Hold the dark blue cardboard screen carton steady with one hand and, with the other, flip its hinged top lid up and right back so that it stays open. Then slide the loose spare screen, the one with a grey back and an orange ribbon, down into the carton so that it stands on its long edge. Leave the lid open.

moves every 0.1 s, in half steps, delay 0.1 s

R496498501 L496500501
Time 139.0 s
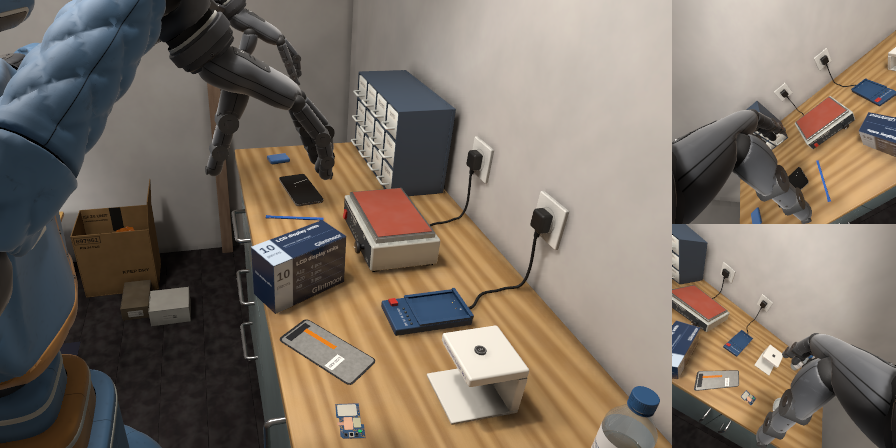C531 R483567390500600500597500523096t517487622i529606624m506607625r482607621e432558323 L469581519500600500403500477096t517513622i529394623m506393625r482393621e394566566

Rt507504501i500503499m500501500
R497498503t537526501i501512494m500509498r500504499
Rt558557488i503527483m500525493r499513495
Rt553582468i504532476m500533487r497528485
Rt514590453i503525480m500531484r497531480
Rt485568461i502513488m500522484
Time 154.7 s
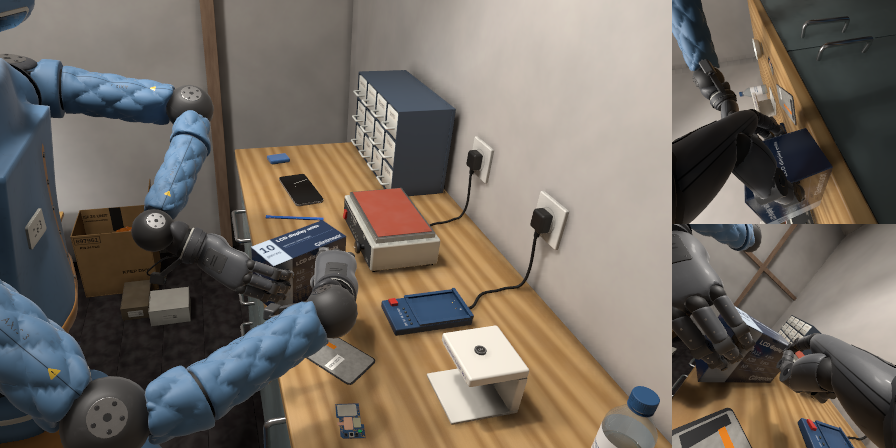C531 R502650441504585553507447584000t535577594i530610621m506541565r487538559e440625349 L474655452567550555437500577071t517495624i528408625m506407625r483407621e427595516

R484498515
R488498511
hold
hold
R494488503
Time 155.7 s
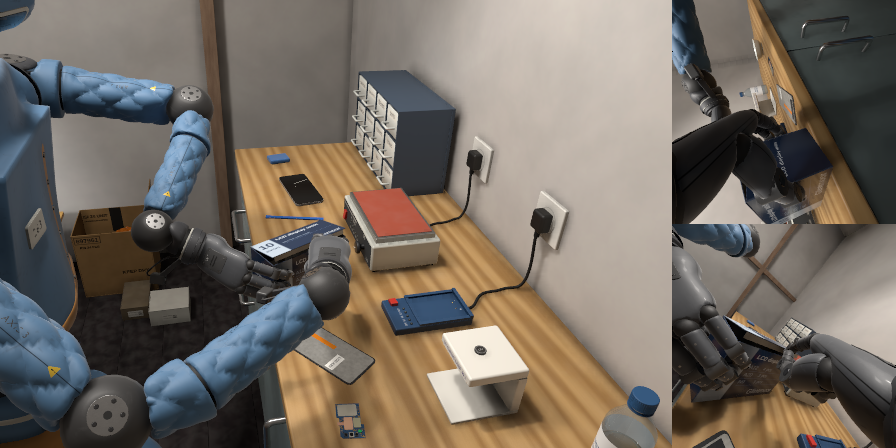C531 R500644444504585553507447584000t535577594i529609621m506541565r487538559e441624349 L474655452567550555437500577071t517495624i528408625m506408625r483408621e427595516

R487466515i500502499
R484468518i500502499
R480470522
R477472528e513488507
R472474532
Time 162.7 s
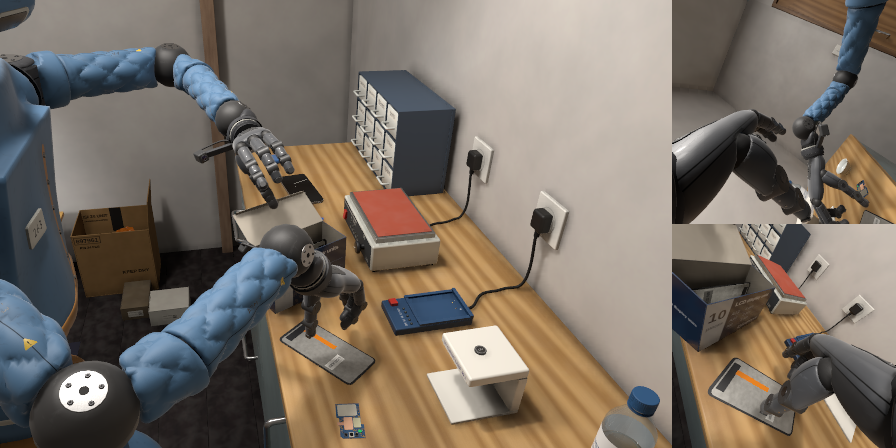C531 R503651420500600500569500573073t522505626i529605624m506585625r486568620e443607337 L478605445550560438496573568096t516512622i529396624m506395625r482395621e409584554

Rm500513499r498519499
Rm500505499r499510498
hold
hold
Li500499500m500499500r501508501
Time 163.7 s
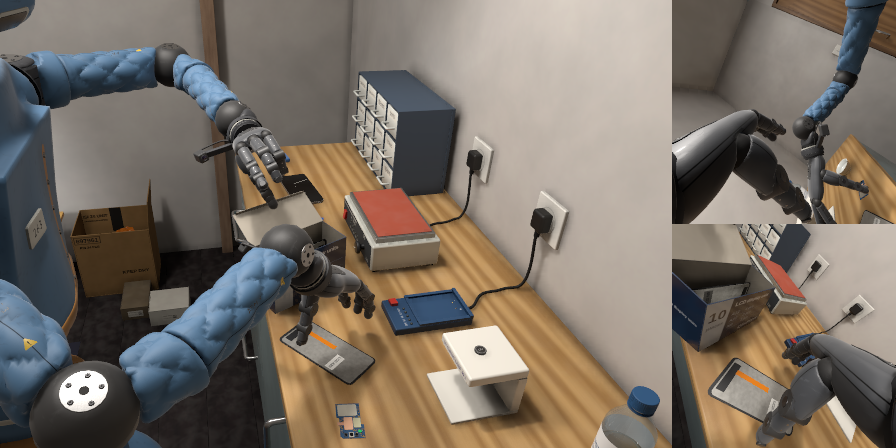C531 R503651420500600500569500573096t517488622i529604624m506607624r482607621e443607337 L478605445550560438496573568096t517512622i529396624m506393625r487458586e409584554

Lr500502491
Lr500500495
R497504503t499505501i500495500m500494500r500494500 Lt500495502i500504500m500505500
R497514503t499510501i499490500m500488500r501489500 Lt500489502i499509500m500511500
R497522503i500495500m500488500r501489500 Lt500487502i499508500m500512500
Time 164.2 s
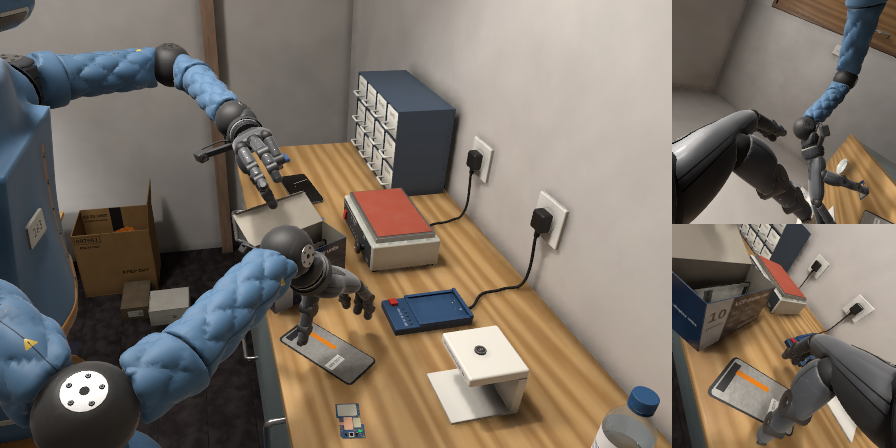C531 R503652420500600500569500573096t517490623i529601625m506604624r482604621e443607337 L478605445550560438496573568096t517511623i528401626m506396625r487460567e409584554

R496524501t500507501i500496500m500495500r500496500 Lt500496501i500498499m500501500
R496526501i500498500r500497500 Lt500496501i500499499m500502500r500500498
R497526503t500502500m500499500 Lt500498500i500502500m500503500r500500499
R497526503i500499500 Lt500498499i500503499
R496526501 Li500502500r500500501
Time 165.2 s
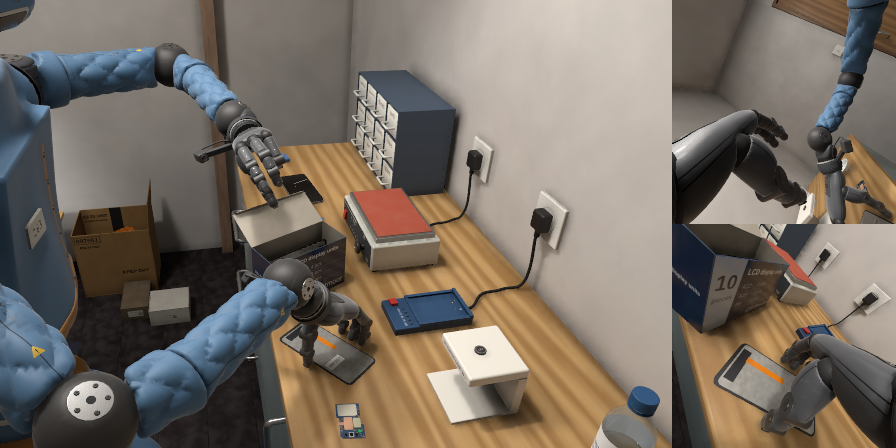C531 R503665420500600501569499573079t517499623i528594625m506595624r483595621e442612338 L478605445550560438496573568073t517498624i528408625m506409625r487460566e409584554

Lt500501500i500499500m500499500r500500501
Lr500500501
Rt500506500i499495500m500494500r500496500 Lt500504499
hold
Rt500506500i500495500r500496500
Rt500506500i500495500m500495500r500496500
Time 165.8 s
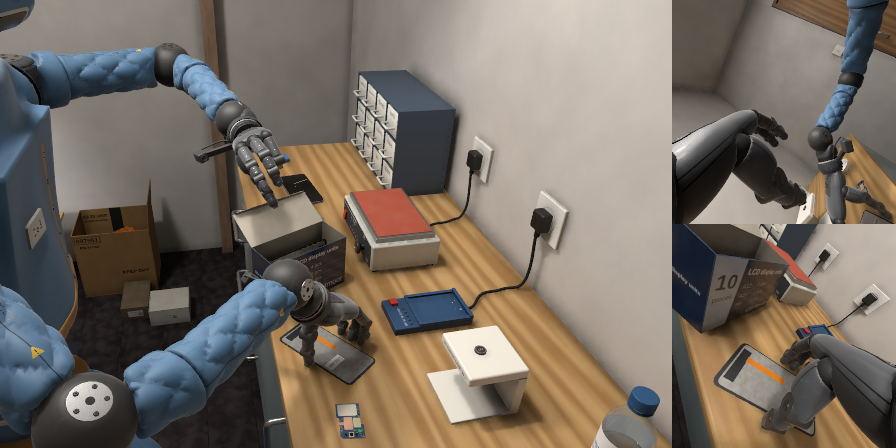C531 R503665420501600501569499573072t517502623i528591625m506592624r483592621e442612338 L478605445550560438496573568075t517498624i528407625m506408625r487460567e409584554

Rt500506500i500495500m500495500r500496500
Rt500506500i500495500m500495500r500496500
Rt500506500i500495500m500495500r500495500
Rt500506500i499495500m500495500r500495500
R497500500t500506500i500495500r500495500
Rt500505500i500495500m500500501r500495500
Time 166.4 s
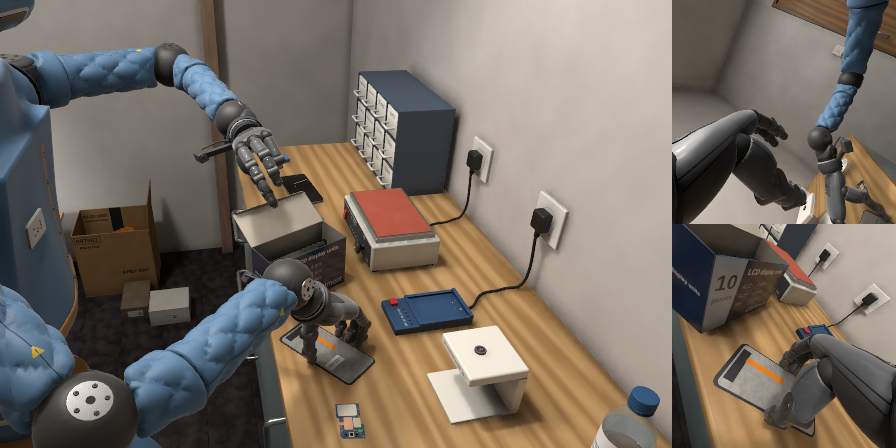C531 R503665420500600501569499573060t517509623i527583625m506586624r484584621e442612338 L478605445550560438496573568075t517499623i528407625m506408625r487460567e409584554

Rt500505500i500495500r500495500
R494502500t500500501i500495500m500501500r500495500
Rt500502500i500499500m500499500
Rt501507500i500496500m500498500
Rt501513499i500493500m500496500
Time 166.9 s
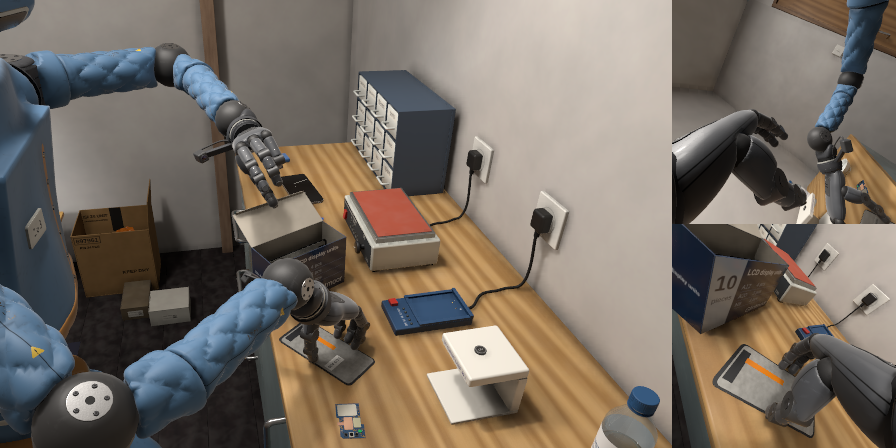C531 R503664420500600501569499573055t516511624i527581625m506585625r485577621e442612338 L478605445550560438496573568075t517499623i528407625m506408625r487460567e409584554

Rt501514499
R496502501i499492499
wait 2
R496490501 Lt500493500i500503499m500505499
R497478500501496499500 Lt500487500i499509499m500511499
R500466500509490497500 Lt500487500i499510500m500512500
R499464499514486498500 Lt500488500i499512500m500512500
R500464497518480496500 Lt500490500i499512500m500512500
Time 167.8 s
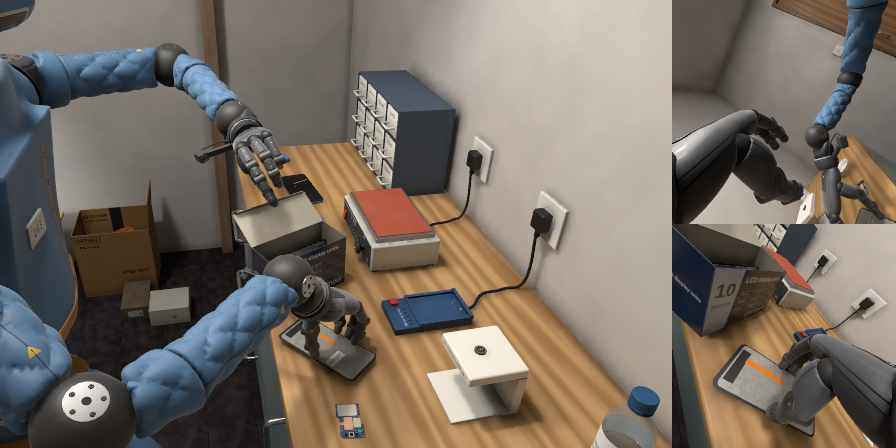C531 R503662420501600502567498574055t516512624i527580625m506585625r485577621e441610337 L478605445550560438496573568061t517491623i527413624m506415624r487460567e409584554

R501466499520476495500 L497500500t500491500i499512500m500511500
R501466499521476494500 Lt500501500i500501500m500501500
R501464499523476495500 L497500500t500496500i500502500m500502500r500500498
R503464497523474495500 L500504497t500499500i500503500m500502500r500501500
R503464497524474494500 L503508492t500496500r500500501
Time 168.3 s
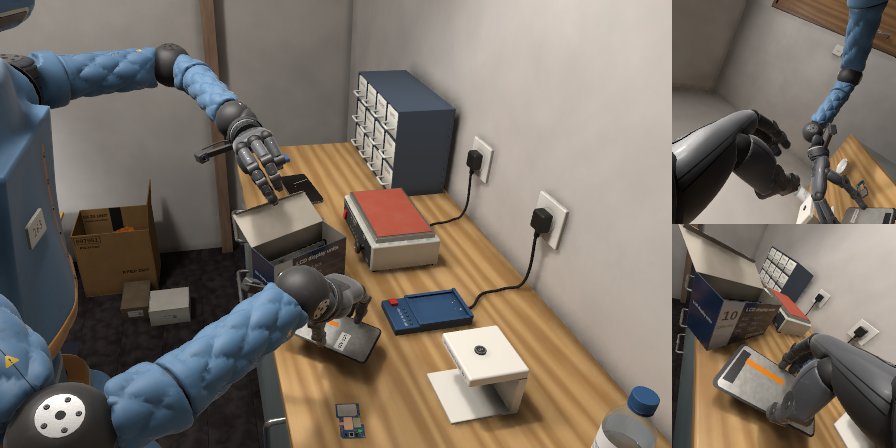C531 R504651420502597523549479585055t516512624i527580625m506585625r485577621e439609332 L478605444550560438496573568038t517481624i526425625m506427624r487460566e409584554

R501466499524474494500 L505510490t500499500i500501500m500501500r500500501
R501466499523474495500 L505510490t500493499i500503499m500503499r500499499
R503464500523472495500 L509514486t500499500i500501500m500500501r500500499
R504464499524472494500 L513518482t500496500i500504500m500502500r500500499
R503466500524474494500 L513520479t500501501i500500501m500499501r500500501
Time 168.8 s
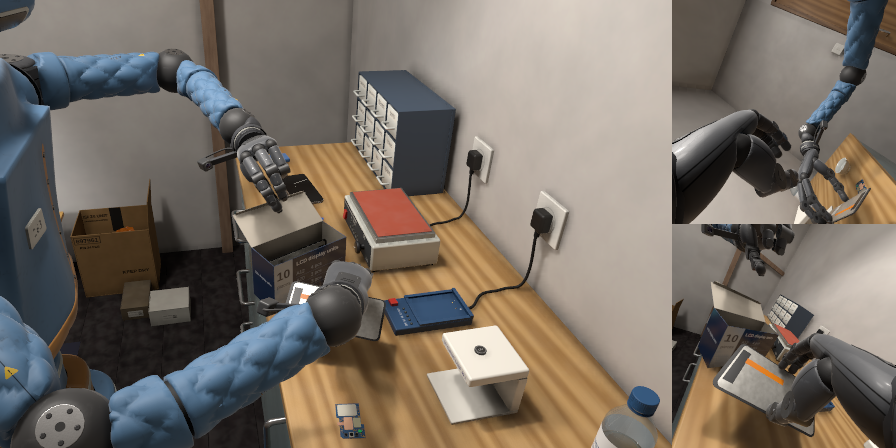C531 R506642419498590544525457587055t516512624i527580625m506585625r485577621e439613335 L480608441550560438496573568027t517474623i526431624m506431624r487460566e412587551

R501466499523474495500 L513520479t500501500
R501464499523474495500 L515524475i500499500
R503466500524474494500 L521530469
R503466500524474494500 L524532467
R503468500521476494500 L521530469
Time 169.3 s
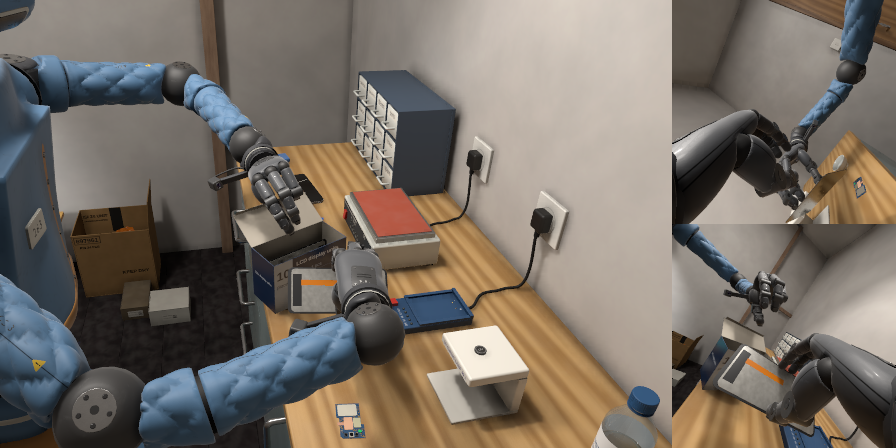C531 R507633419490579561504439579055t516512624i527580625m506585625r485577621e444616345 L485614435550560438496573568028t517475623i526431625m506431625r487460567e417592543

R499478501513486496500 L509516483
L500504497
hold
R493498501497500500500 L496498501
L497500500t500498500i500503500m500503500
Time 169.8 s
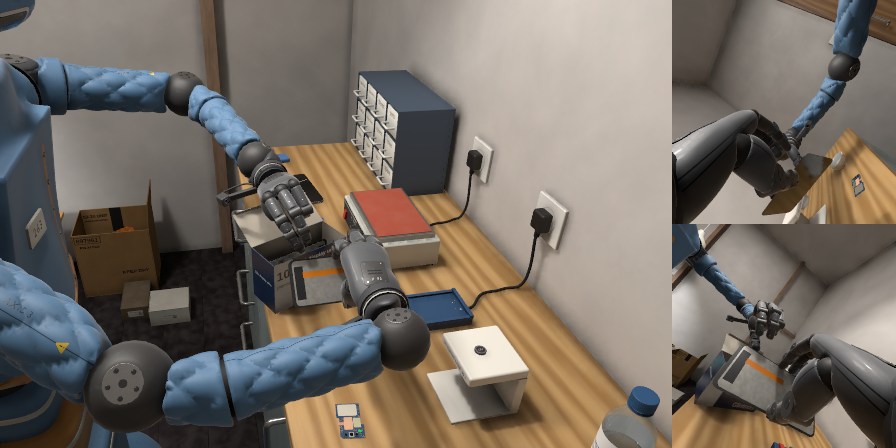C531 R508628419484570569491429570055t516512624i527580625m506585625r485577621e448614352 L489619430550560438496573568029t517476623i526431625m506431625r487460567e419595538

L504510493499498501500i500502500m500502500
R496498501500500500500 L512518486t500492499i500504499m500504499r500500498
L512520483t500497500i500502500m500502500r500501500
L509516486t500495499i500504499m500504499r500500499
L507512487t500501500i500500501m500501500r500500501
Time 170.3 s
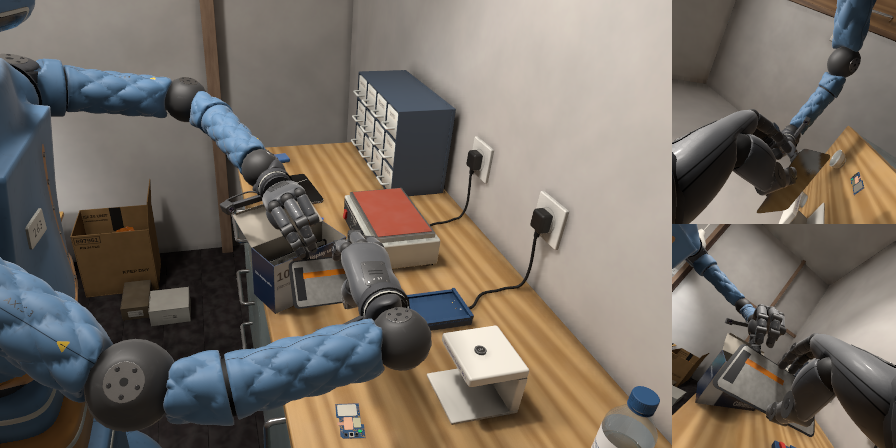C531 R509628419483571569491429570055t516512624i527580625m506585625r485577621e448614352 L492622427550560438495574567020t517471623i525435624m506434624r487460566e421597534

L506510489t500497499i500501499m500502499r500499500
R493498501 Lt500502501i500499500m500499500r500500501
L497502500
Li500499501
Lt500496500i500503500m500504500
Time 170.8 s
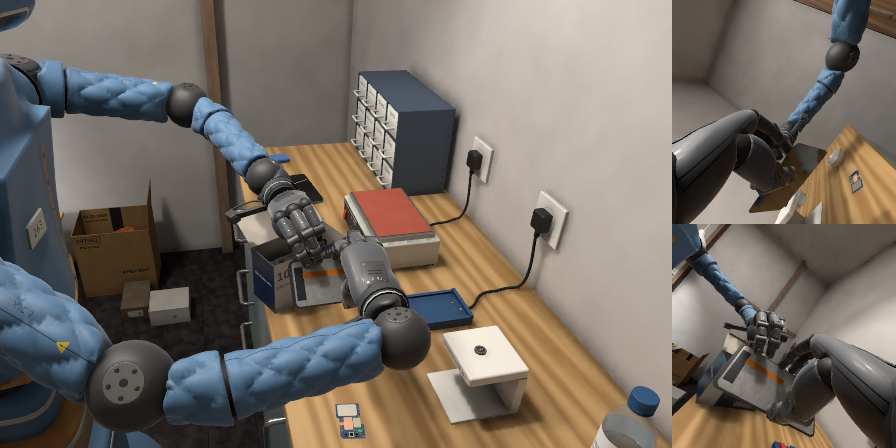C531 R508628419483571569491429570055t516512624i527580625m506585625r485577621e448614352 L494625425550560438495574567020t517472624i525435624m506435624r487460567e422599531

Lt500495500i500504500
Lt500495500i500505500m500504500
Lt500496500i500504500m500504500
Lt500496500i500504500m500504500
Lt500496500i500505500m500504500
Lt500496500i500504500m500504500
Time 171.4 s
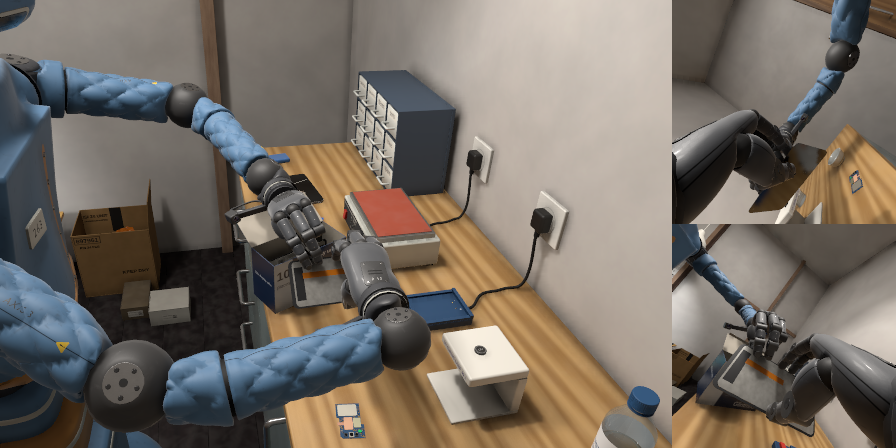C531 R508628419483571569491429570055t516512624i527580625m506585625r485577621e448614352 L494625425550560438495574567008t517465624i525441624m506441624r487460567e422599531

Lt500496500i500505500m500504500
Lt500496500i500505500m500504500
Lt500499500i500501500m500504500
Lt500494498i500503499m500501499r500500499
Lt501487495i500506497m500504497r500500497
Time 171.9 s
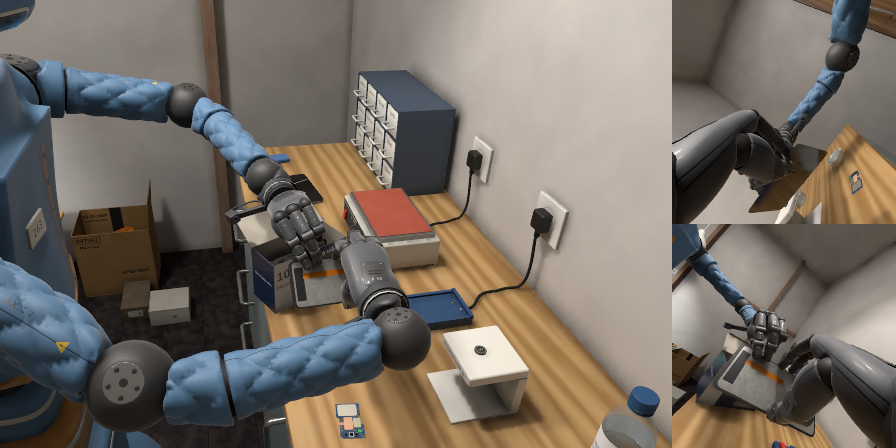C531 R508628419483571569491429570055t515512624i527580625m506585625r485577621e448614352 L494625425550560438495574567000t517462624i524445625m506447625r487460567e422599531

Lt502481492i499509496m500506496
Lt502483493r500500497
Li499510496m500507497r500500497
Lr500500497
Lr500500497
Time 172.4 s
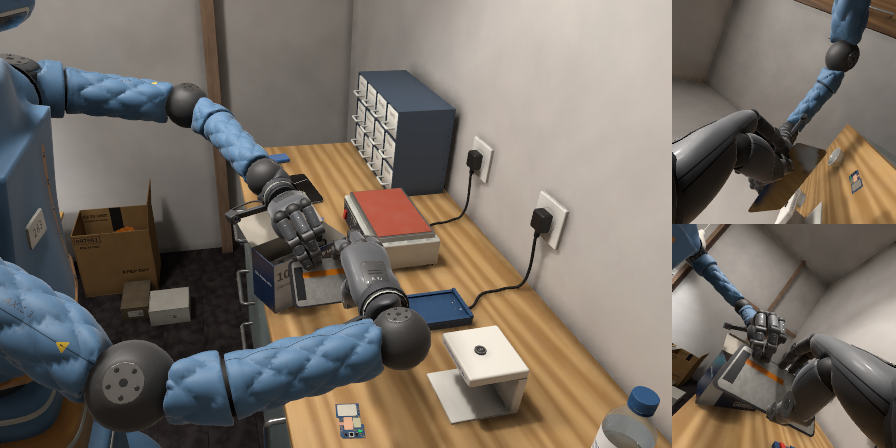C531 R508628419483571569491429570055t516512624i527580625m506585625r485577621e448614352 L494625425550560438495574567000t517459623i524446625m506447624r487460563e422599531

Lr500500497
L496498501
Lr500499497
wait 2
L497496503r500499499
hold
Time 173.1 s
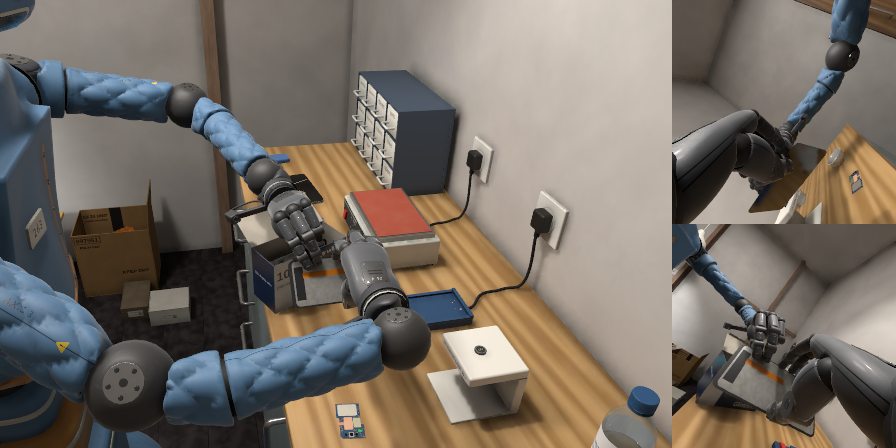C531 R508628419483571569491429570055t516512624i527580625m506585625r485577621e448614352 L494625425550560438495574567000t517460623i524446625m506447624r487459558e422599531

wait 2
Rt502511499i500493499m500496499r500501500
Rt501504500i500499500m500498500r500505500
Rt501497500i500505500m500501500r499509500
Rt501494500i501507500m500502500r499510500
Rt501493500i501507500
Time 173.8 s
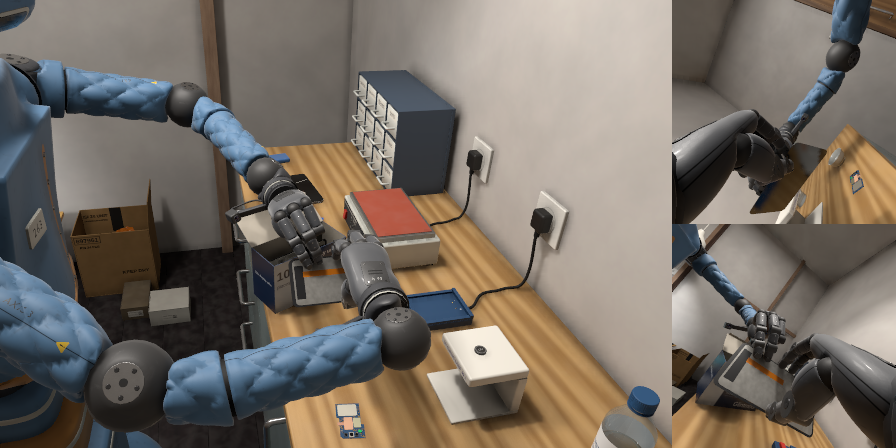C531 R508628419483571569491429570055t516512624i527581625m506586625r484581621e448614352 L494625425550560438495574567000t517460623i524446625m506447624r487458557e422599531

Rt500495500 L493500501
Rt500498500i500501500
hold
R496490493t500494500i500505500m500506500r499506500
R498476477t500489500i501511500m500512500r499511500
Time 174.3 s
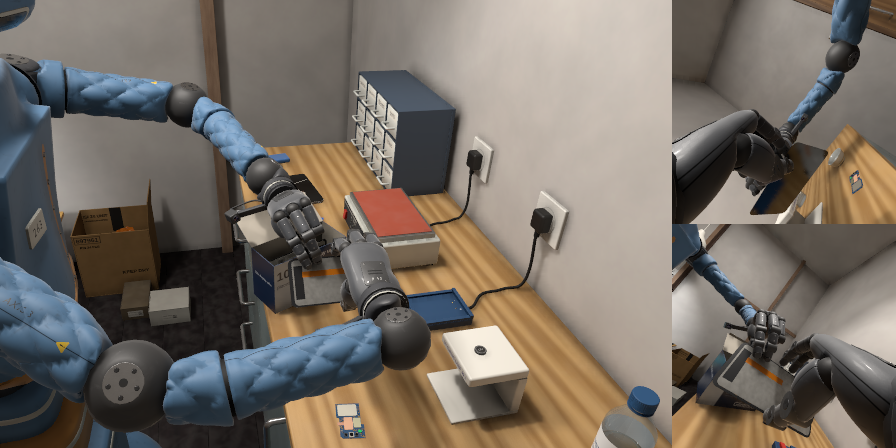C531 R508628419483571569491429570066t517505624i527588625m506587625r484588621e448614352 L494625425550560438495574567000t517459623i524446625m506447624r487458557e422599531

R501466463i501510500 L496496504504496502500
R503466456 L494494508510492505500
R504468452 L493492513514488509500
R506472448e518458508 L493492515517486512500
R504476444 L491490517519482512500
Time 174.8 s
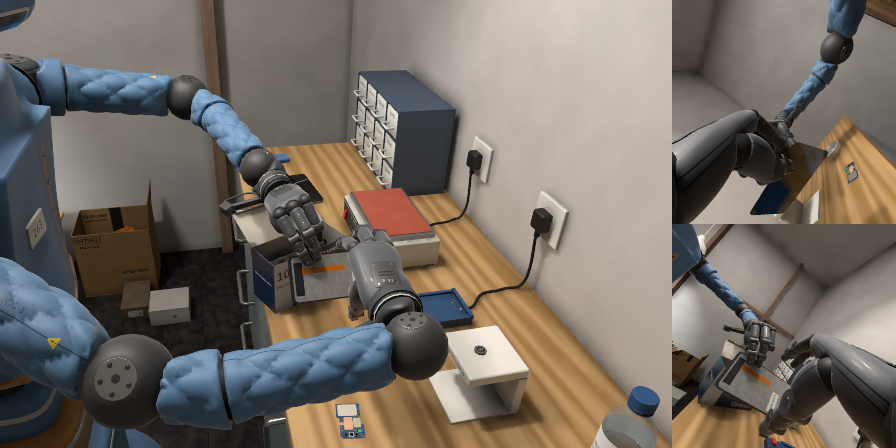C531 R511621409483571569491429570088t517494624i528599625m506599625r483598621e449609349 L494624427551566445488569572000t517459623i524446625m506447624r487458557e422595533

R504482441 L491488517522480512500
R501488452 L490490518524480513500
R495492472500498500500 L491490520525480515500
R488496490 L491490520524480516500e508408468
L491490520524480516500e507410458
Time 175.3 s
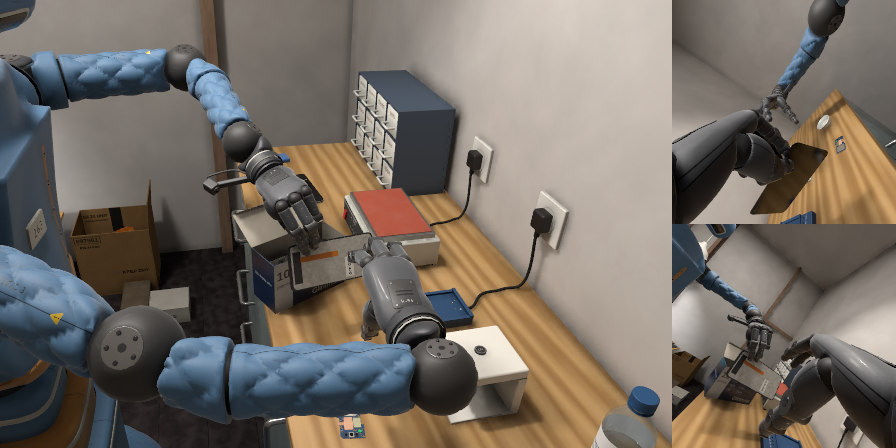C531 R514617394483570569491429570088t517494624i528599625m506599625r483599621e452600350 L492622433548583472464548580000t517459623i524446625m506447624r487458557e423580534

L491492520525478515500e503414453
L490492518525478515500
L491492520525480515500
R487496504 L491490520525480515500
L492492518524480513500
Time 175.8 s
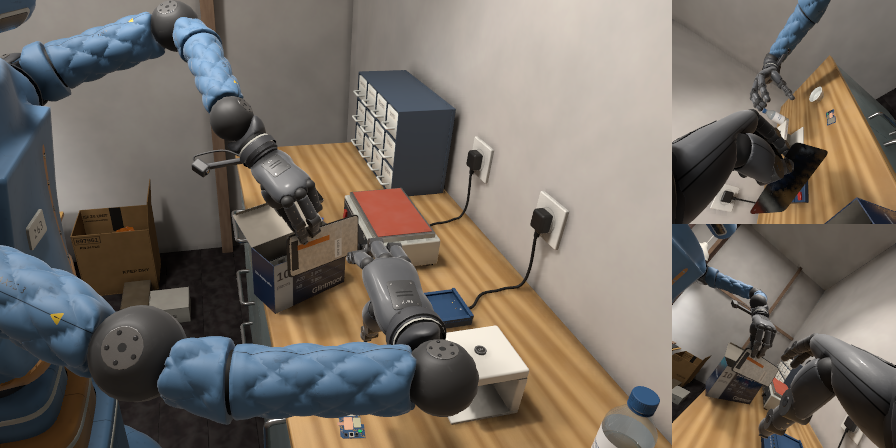C531 R514617394483570569490429570088t517494624i528599625m506599625r483599621e452600350 L491620439538593501443522579000t517459623i524446625m506447624r487458557e422557525

L494494517522482512500
L494494514517486509500
L493496510511492506500
L494498506506496503500
hold
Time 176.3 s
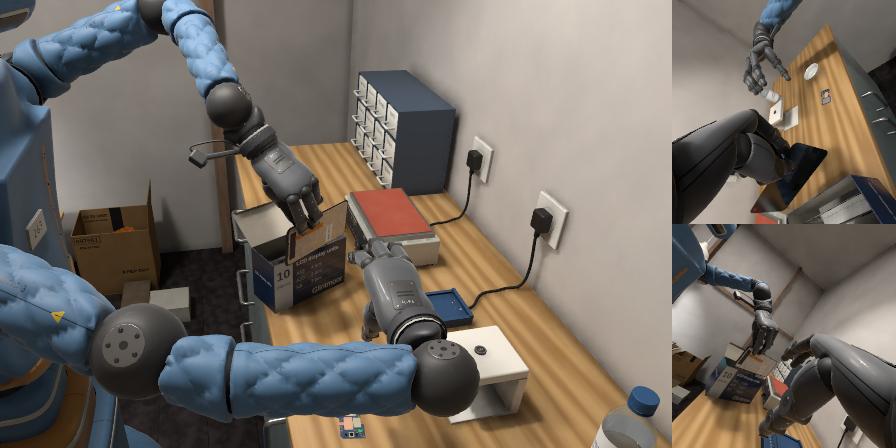C531 R514617394483570569490429570088t517494624i528599625m506599625r483599621e452600351 L490619443528594520432504573000t517459623i524446625m506447624r487458557e420548515

hold
hold
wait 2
L482500519500502497500
L469502537499502493500e499518542
L465504544497502491500
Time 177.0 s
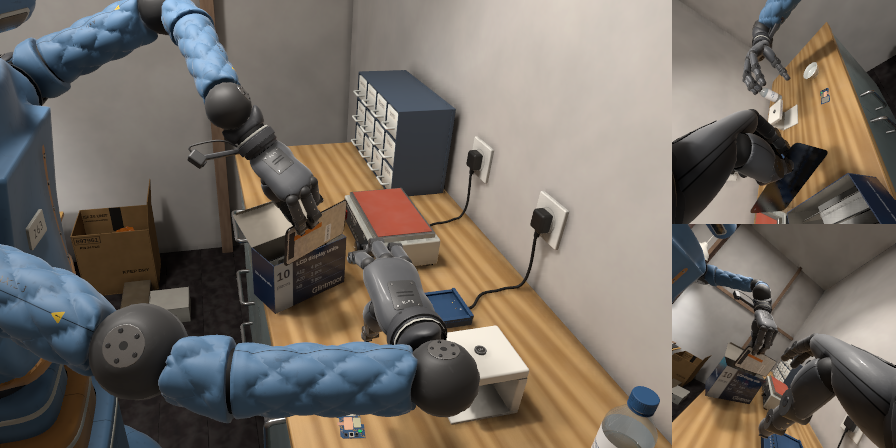C531 R514617394483570569490429570088t517494624i528599625m506599625r483599621e452600351 L489619444528594521432504573000t517459623i524446625m506447624r487458557e420547517

L469510540497502494500
L478516523500502497500
L487522512501502499500
L490524510500506500500
L488524511500510500500
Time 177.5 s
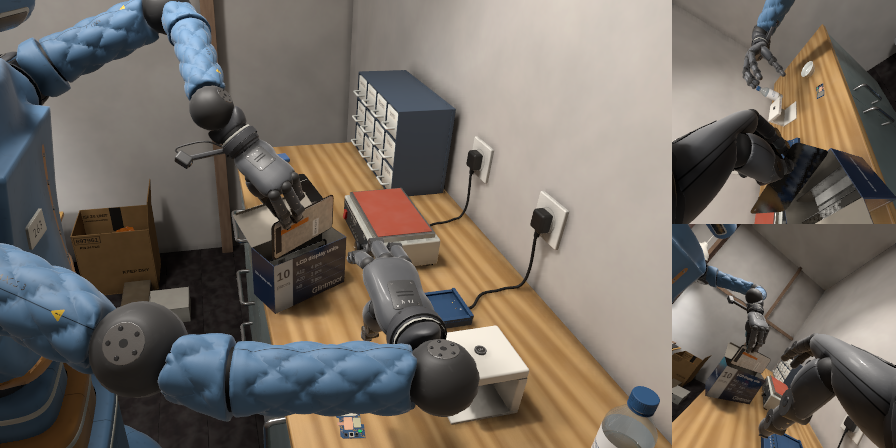C531 R514617394483571569490429570088t517494624i528599625m506599625r483599621e452600351 L483622451533592519433509574000t517459623i524446625m506447624r487458557e418550528

L485522517500514500500
L482520519500518500500
L482520519500518500500
L485524517500516500500e503514506
L490530510e509518497
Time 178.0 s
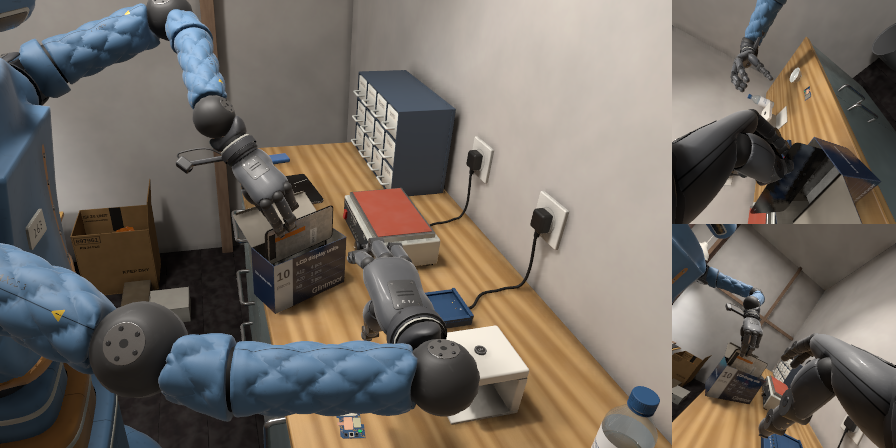C531 R514617394483571569490429570088t517494624i528599625m506599625r483599621e452600351 L480628455535592515443509582000t517459623i524446625m506447624r487458557e417555534

L493534504e517526489
L496536501500502500500t503484494i499511495r500499499
L496536501
L496530501
L496520501
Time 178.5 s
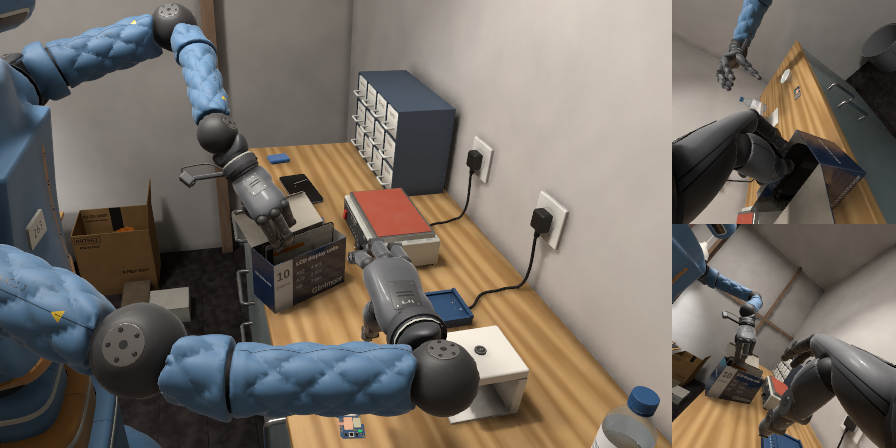C531 R514617394483570569490429570088t517494624i528599625m506599625r483599621e452600351 L479637456536593512448509585000t517460623i524446624m506447624r486457556e418561536

L496510501
hold
hold
hold
hold
L497502500501496499500
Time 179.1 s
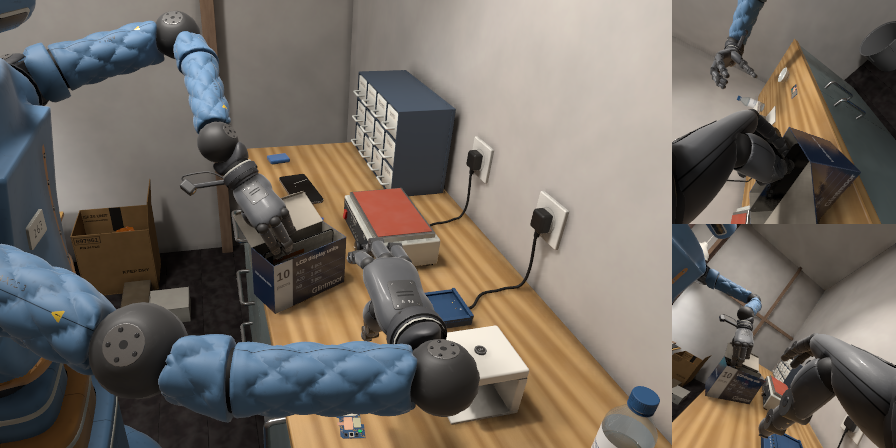C531 R514617394483570569490429570088t517494624i528599625m506599625r483599621e452600351 L479641456536592512448509585000t517460623i524446624m506447624r486457556e419564536

L497506500500494497500
L497508500
L497508503500498500500
L496508501
L496508501
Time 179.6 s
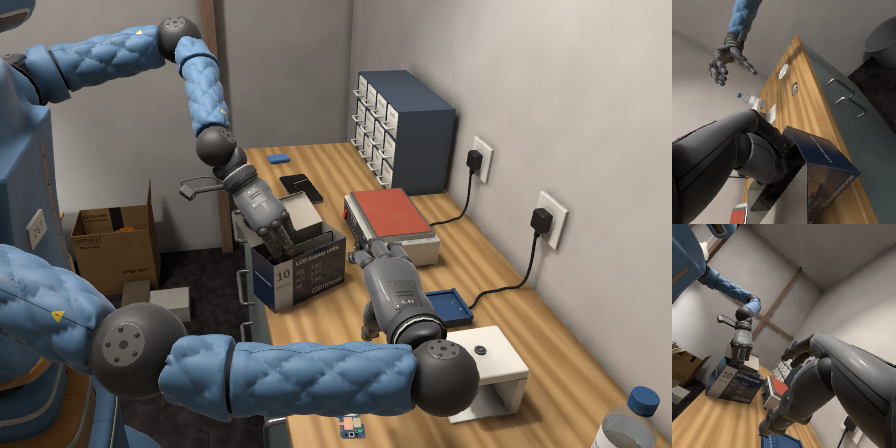C531 R514617394483571569490429570088t517494624i528599625m506599625r483599621e452600351 L479642456536592514446509584000t517460623i524446624m506447624r486457556e420566536

hold
L494508503
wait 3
L496504501
L496498501
L494494503
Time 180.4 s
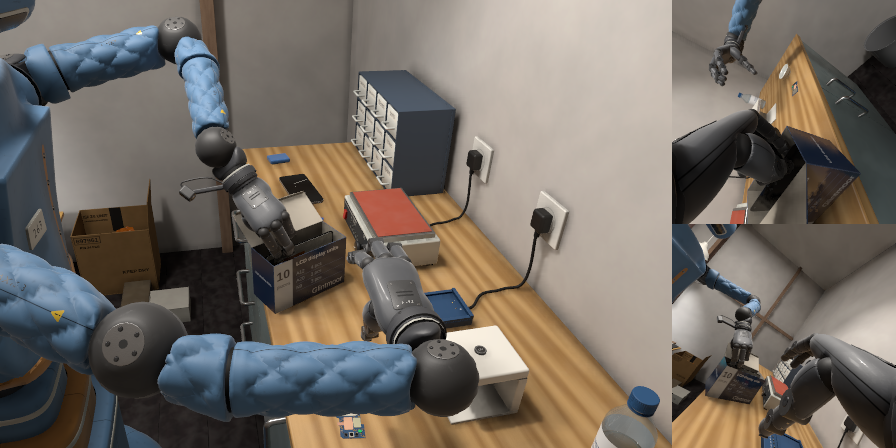C531 R514617394483570569490429570088t517494624i528599625m506599625r483599621e452600351 L479643456537592514446509584000t517460623i524446624m506447624r486457556e420567536

L494490503
L497490503
hold
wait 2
L496500501
hold
